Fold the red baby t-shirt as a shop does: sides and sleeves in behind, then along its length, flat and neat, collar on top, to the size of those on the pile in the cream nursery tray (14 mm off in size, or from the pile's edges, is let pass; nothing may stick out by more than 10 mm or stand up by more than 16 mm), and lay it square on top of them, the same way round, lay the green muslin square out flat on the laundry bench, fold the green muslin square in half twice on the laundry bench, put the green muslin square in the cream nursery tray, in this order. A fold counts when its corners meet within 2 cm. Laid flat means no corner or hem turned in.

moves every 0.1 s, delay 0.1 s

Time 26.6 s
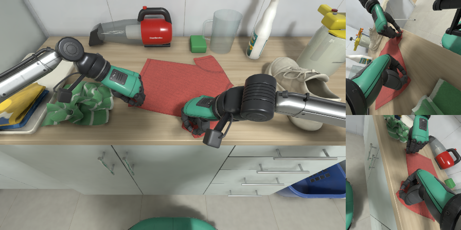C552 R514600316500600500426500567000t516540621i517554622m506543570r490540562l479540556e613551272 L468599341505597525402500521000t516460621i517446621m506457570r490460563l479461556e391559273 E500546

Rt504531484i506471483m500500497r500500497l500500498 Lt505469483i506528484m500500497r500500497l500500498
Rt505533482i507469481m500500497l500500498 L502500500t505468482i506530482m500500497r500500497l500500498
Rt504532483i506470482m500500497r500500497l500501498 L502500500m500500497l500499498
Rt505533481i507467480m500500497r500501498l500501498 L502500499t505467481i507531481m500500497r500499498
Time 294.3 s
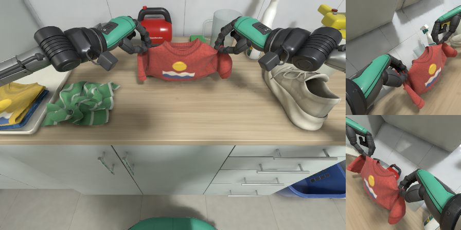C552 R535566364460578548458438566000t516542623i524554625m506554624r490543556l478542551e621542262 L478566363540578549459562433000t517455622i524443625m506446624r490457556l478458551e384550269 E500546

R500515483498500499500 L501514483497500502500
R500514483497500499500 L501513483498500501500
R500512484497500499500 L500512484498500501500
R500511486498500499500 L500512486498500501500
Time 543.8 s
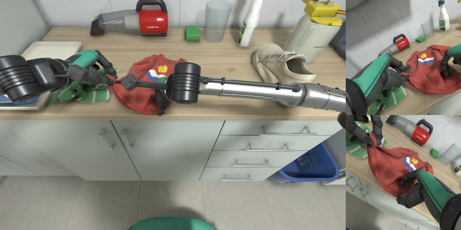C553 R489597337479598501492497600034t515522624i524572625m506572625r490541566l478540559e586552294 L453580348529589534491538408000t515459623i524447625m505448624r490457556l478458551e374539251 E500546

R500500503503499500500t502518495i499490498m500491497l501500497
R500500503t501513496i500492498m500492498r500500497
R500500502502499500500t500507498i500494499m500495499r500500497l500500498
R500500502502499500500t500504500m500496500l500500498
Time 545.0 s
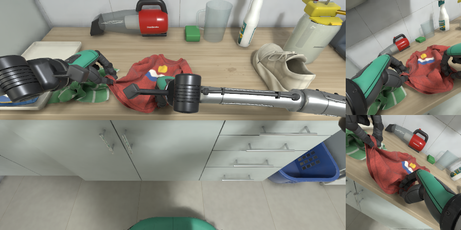C553 R489598340478597513490485598000t517543621i523559625m506557623r490541557l478541552e587553293 L453580348529589534491538408000t515459623i524447625m505448624r490457556l478458551e374539251 E500546

Rt500510496i499491497r499501499
hold
hold
Rt500511496i499491497r500501500
hold
Rm500494497
hold
Ri498490497
hold
Rm499493497
Rt500512495
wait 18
R502496501501500501500 L501499500
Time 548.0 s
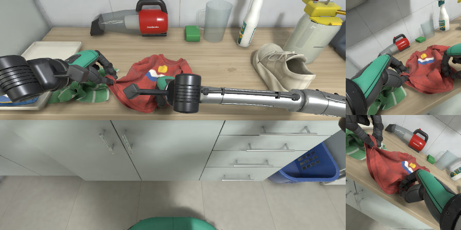C553 R489598339478597513491485598000t517543622i523558625m506556624r490543556l478542551e587553293 L453580348529589534491538408000t515459623i524447625m505448624r490457556l478458551e374539251 E500546

R504492502502499501500 L503498500
R506489502503499501500 L504497500
R507488503503499501500 L505496500
R508486504503499501500 L505494501
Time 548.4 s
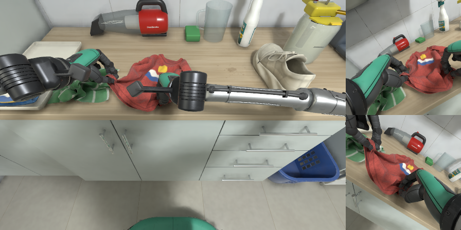C553 R491594340477596516490481598000t517543622i523558625m506556624r490543556l478542551e589552292 L454579348529589534491538408000t515459623i524447625m505448624r490457556l478458551e374539251 E500546

R509484505504498501500e511490496 L506493501
R511481506505499501500e513489495 L506492502
R513479507505499502500e513490494 L507489503
R515477511506500502500 L508486504501500500500e502497508
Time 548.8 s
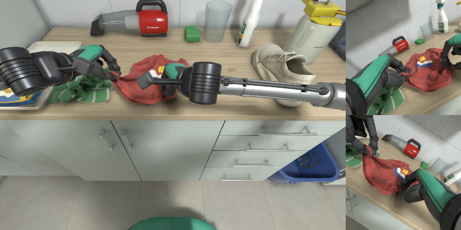C552 R495587343475594521488475596000t517543622i523558625m506556624r490543556l478542551e594549291 L457576349529590534491538408000t515459623i524447625m505448624r490457556l478458551e375540254 E500546

R518475514506500502500 L508484505
R519472515506500502500 L508480506502500500500
R520471514507500502500 L509479506
R519470513507500502500 L510478506502500500500
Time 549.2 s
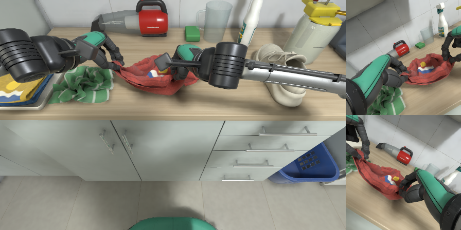C552 R503575349472591530489466593000t517543622i523558625m506556624r490543556l478542551e601545287 L460569351530589535491540409000t515459623i524447625m505448624r490457556l478458551e376539258 E500546

R518472510506501502500 L509478506502500500500
R516472507506500501500 L508478505503500499500
R514472505505500501500 L508479503504500499500
R513474504504500501500e509488492 L508480502505500499500
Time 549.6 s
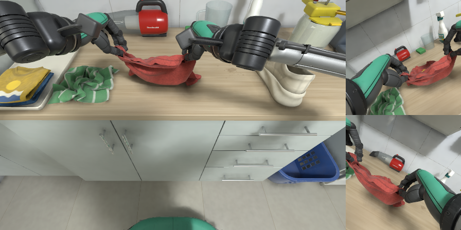C553 R510563354470587539490457590000t517543622i523558625m506556624r490543556l478542551e607541282 L464559354530587538491543410000t515459623i524447625m505448624r490457556l478458551e378538262 E500546

R513475504504500500500 L509480502505500500500
R512476503504500500500 L508481502504500500500
R511477502504500501500 L507482502503500499500
R510479500503500501500 L507483501503500499500
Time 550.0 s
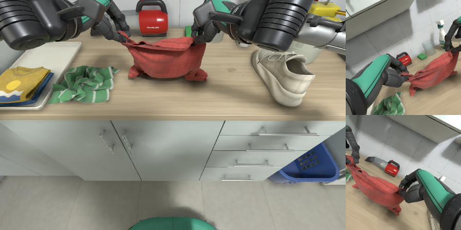C552 R516552355469585544491452587000t517543622i523558625m506556624r490543556l478542551e611537279 L468551355531584544491549413000t515458623i524447625m505448624r490457556l478458551e380538266 E500546

R508480499503500500500 L506484500503500500500
R507483499503500500500 L505485500503500500500e503494505
R506486499 L505488500503500500500
R503492499501500500500 L503493500
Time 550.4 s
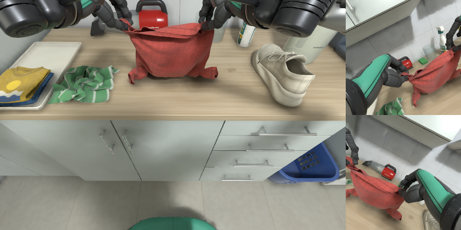C552 R519544355469582547491448585000t517543622i523558625m506556624r490543556l478542551e613534276 L470544355531582548491552415000t515458623i524447625m505448624r490457556l478458551e381536268 E500546

R501498500501500500500
hold
hold
hold
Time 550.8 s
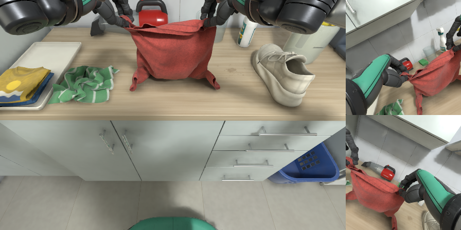C552 R520543355469582548491447584000t517543622i523558625m506556624r490543556l478542551e614534275 L471543355531582548491553416000t516458623i524447625m505448624r490457556l478458551e382536269 E500546

hold
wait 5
R500498499 L500498500
R501494498501500500500 L500494499501500500500
R502489497503499500500 L501489497503501500500
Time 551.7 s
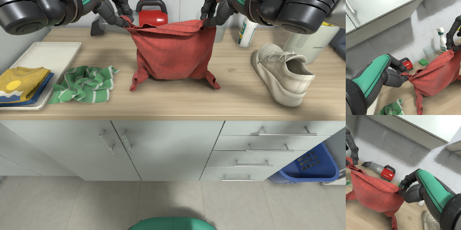C552 R520543355469582548491447584000t517543622i523558625m506556624r490543556l478542551e614534275 L471543355531582548491553416000t516458623i524447625m505448624r490457556l478458551e382536269 E500546

R504485496504499500500 L501485495504502500500
R504482495504499500500 L502483494504502500500
R504481494504498500500 L502482493504501500500
R505482493505498499500 L502482493505501500500
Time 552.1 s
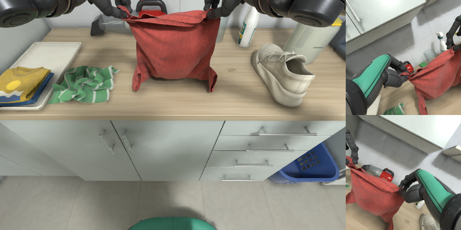C552 R521537354468579552490443581000t517543622i523558625m506556624r490543556l478542551e615533273 L471537354532579552490557419000t516458623i524447625m505448624r490457556l478458551e381535268 E500546

R505482492506498499500e505493491 L502482493506502500500
R504483492505498500500e505493491 L502482492505502501500
R504484491504498500500 L502484491504502500500
R505485490504498500500 L502485490504502500500
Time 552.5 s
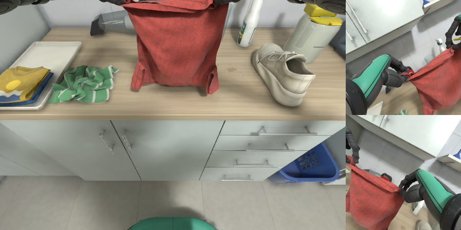C553 R523529351467576557487437576000t517543622i523558625m506556624r490543556l478542551e618530269 L472529351533575557487563424000t516458623i524447625m505449624r490457556l478458551e380533267 E500546

R504486490503498500500 L502486490503502500500
R504487490503498501500 L502487489503502500500
R504488490503498501500 L502489489503502500500
R503490489502498500500 L502490489502502499500
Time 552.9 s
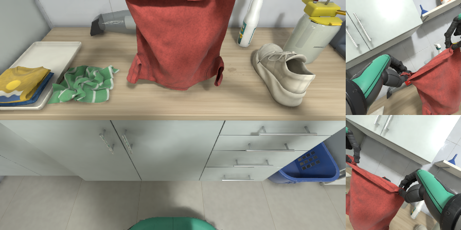C553 R525522347465572560485433572000t517543622i523558625m506556624r490543556l478542551e620529265 L473522346534572560485567427000t516458623i524447625m505449624r490457556l478458551e379532265 E500546

R502492489502499500500 L502492490502502499500
R502493491502499500500 L501493491502502500500
R502495492502499500500 L501494492502501500500
R502496493501499500500 L501496493502501500500
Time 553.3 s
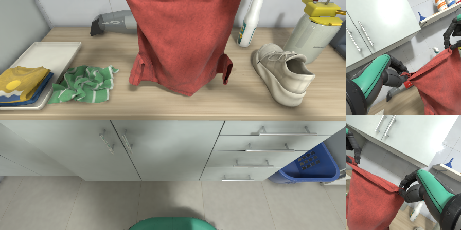C553 R526519342464570561484430570000t517543622i523558625m506556624r490543556l478542551e622528261 L474519342537570561484570430000t516458623i524447625m505449624r490457556l478458551e378531263 E500546

R501498496501499500500 L501498496
R500499498
hold
hold
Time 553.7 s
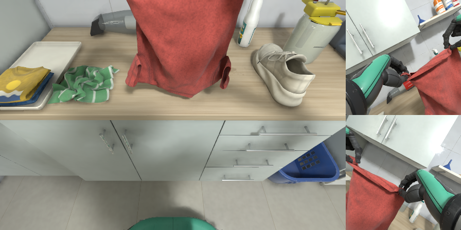C552 R526518340463569562483429568000t517543622i523558625m506556624r490543556l478542551e623528259 L474518340537569562483571432000t516458623i524447625m505449624r490457556l478458551e378531262 E500546

hold
hold
hold
hold
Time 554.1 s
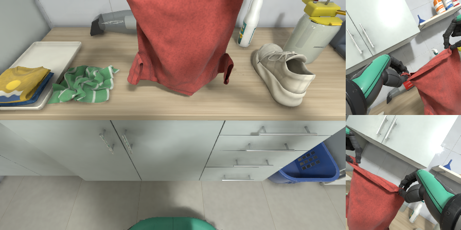C553 R526518340463569562483429568000t517543622i523558625m506556624r490543556l478542551e623528259 L474518340537569562483571431000t516458623i524447625m505449624r490457556l478458551e378531262 E500546

hold
hold
hold
hold
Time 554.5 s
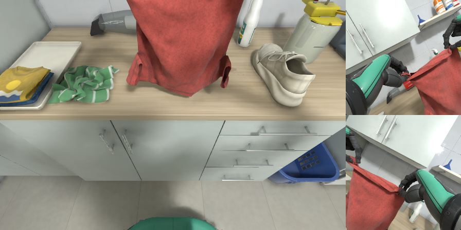C553 R526518340463569562483429568000t517543622i523558625m506556624r490543556l478542551e623528259 L474518340537569562483571431000t516458623i524447625m505449624r490457556l478458551e378531262 E500546

hold
hold
hold
hold
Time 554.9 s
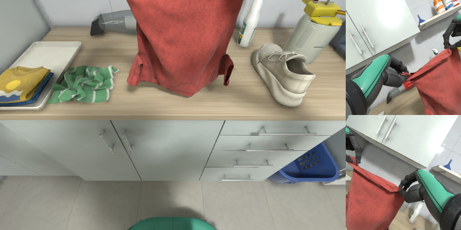C553 R526518340463569562483429568000t517543622i523558625m506556624r490543556l478542551e623528259 L474518340537569562483571431000t516458623i524447625m505449624r490457556l478458551e378531262 E500546

hold
hold
hold
hold
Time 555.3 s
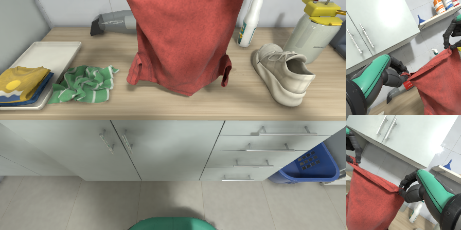C553 R526518340463569562483429568000t517543622i523558625m506556624r490543556l478542551e623528259 L474518340537569562483571431000t516458623i524447625m505449624r490457556l478458551e378531262 E500546

hold
hold
hold
hold
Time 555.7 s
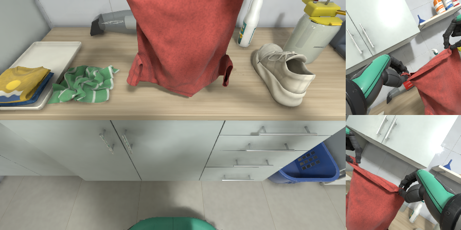C553 R526518340463569562483429568000t517543622i523558625m506556624r490543556l478542551e623528259 L474518340537569562483571431000t516458623i524447625m505449624r490457556l478458551e378531262 E500546

hold
hold
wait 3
R500499496498501500500 L500499495498499501500
R500499492495502499500 L500499491495498501500e499494500
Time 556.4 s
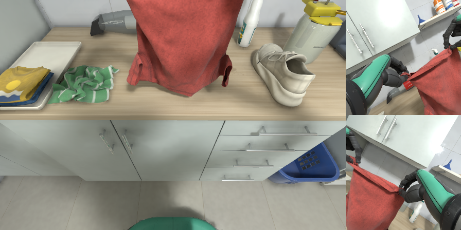C553 R526518340463569562483429568000t517543622i523558625m506556624r490543556l478542551e623528259 L474518340537569562483571431000t516458623i524447625m505449624r490457556l478458551e378531262 E500546

R500498490494502498500 L500499489494498501500e501492501
R500499489493502498500 L500499489493498502500
R499500489493502498500 L500499489493498502500
R499499489492502498500 L500499489492497502500
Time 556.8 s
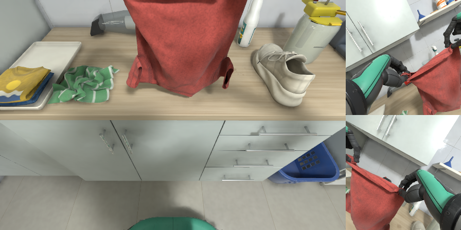C552 R526518336466575557484436575000t517543622i523558625m506556624r490543556l478542551e622526260 L474518336534575557484564425000t516458623i524447625m505449624r490457556l478458551e378528263 E500546

R500499488492503498500 L501500489491497502500
R500499489491503498500 L501500489491497503500i497510496
R499500490491503498500 L500500490491497503500
R499500491490503498500 L500500491491497502500
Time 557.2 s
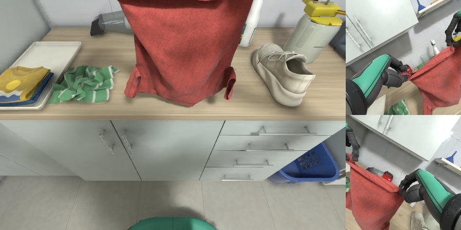C553 R526518331470582549485446583000t517543622i523558625m506556624r490543556l478542551e621524262 L475518331529582549486554417000t516458623i524447625m505449624r490457556l478458551e380525266 E500546

R500500492490503497500 L500501493490497502500
R500502494491503497500 L500502494491497503500
R500507495492503498500e495493505 L501507495492498503500
R499514495494502498500 L501513495494498502500
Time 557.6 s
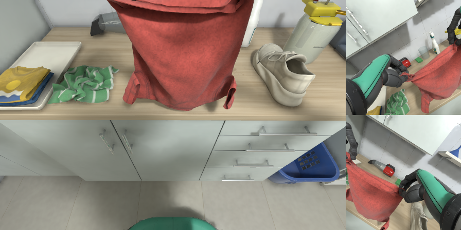C553 R526519327475589538487459590000t517543622i523558625m506555624r490543556l478542551e618521267 L474519327525589538488541410000t516458623i524447625m505449624r490457556l478458551e383522270 E500546

R499519496495502498500 L500519495495498501500
R500523497495502499500 L500522497495498501500
R500522502496501499500 L500522502496498501500
R500521508497501500500 L500521508497499500500
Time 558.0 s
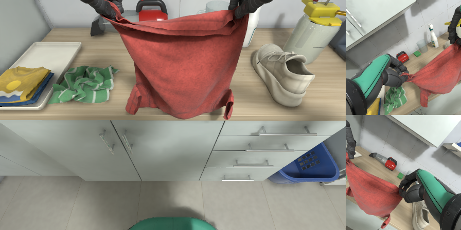C552 R526527325479593531489467594000t517543622i523558625m506555624r490543556l478542551e618521268 L475527325522593531490533406000t516458623i524447625m505449623r490457556l478458551e384524272 E500546

R500520518 L500520518
R500520527500500501500 L500520528500501499500e500508501
R500521534500499502500 L500520534500501499500
R500521537 L500520536500500498500
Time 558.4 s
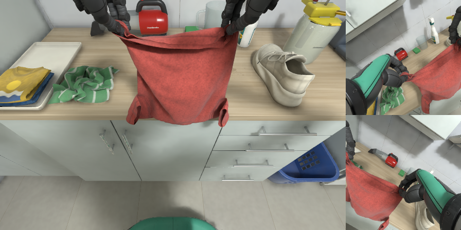C552 R526536332478594528490469595000t517543622i523558625m506555624r490543556l478542551e617525269 L475536332522593528490531405000t516458623i524447625m505449623r490457556l478458551e384527272 E500546

R501520534500500501500e494506509 L500521534
R501520530499500501500 L500521530500500499500
R500520526 L500519527499500500500
R500521525499500500500 L500520525498500500500
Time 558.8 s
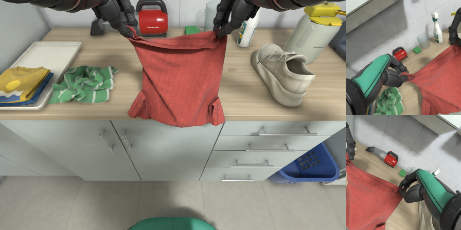C553 R526545347476594526490471595000t517543622i523558625m506555624r490543556l478542551e615528273 L474546347523593527491530405000t516458623i524447625m505449623r490457556l478458551e386532275 E500546

R500520524498500500500 L500520524498500500500
R500520523498500500500i499490496 L500520523
R500519522 L500519522499500500500
R500518520499500500500 L500518521498500500500e506503507
